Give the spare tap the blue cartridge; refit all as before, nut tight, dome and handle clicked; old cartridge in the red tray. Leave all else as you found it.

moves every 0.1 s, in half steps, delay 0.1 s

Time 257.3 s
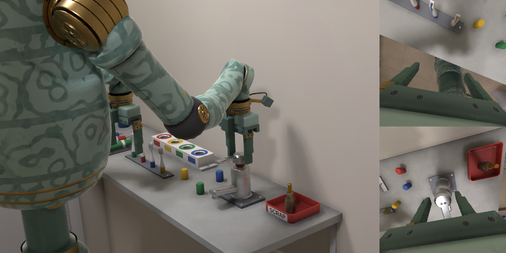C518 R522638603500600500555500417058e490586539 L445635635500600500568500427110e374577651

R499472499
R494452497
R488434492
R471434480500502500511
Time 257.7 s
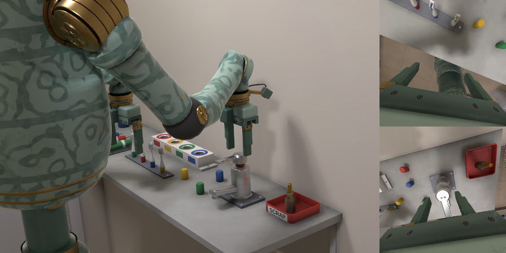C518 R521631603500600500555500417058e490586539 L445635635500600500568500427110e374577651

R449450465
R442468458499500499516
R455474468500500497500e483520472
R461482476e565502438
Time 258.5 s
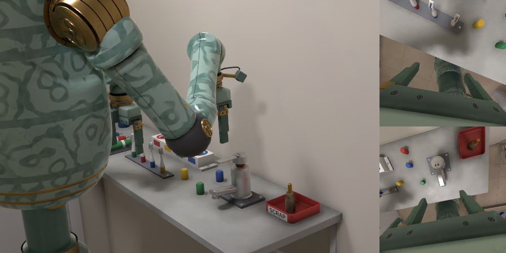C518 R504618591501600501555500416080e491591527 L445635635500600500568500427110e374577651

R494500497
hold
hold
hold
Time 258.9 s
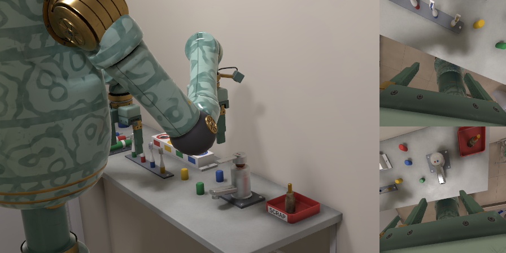C518 R503618591500600500555500416080e494590525 L445635635500600500568500427110e374577651

hold
hold
hold
hold
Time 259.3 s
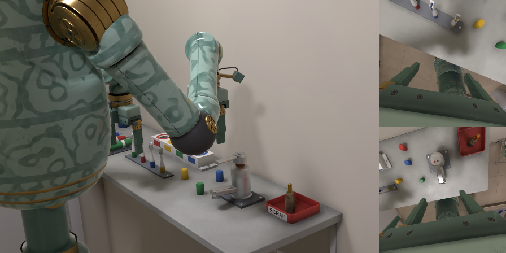C518 R503618591500600500555500416080e494590525 L445635635500600500568500427110e374577651

hold
hold
hold
hold
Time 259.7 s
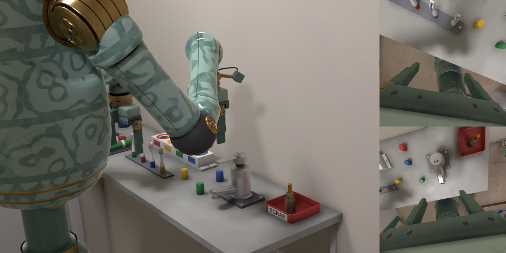C518 R503618591500600500555500416080e494590525 L445635635500600500568500427110e374577651

done
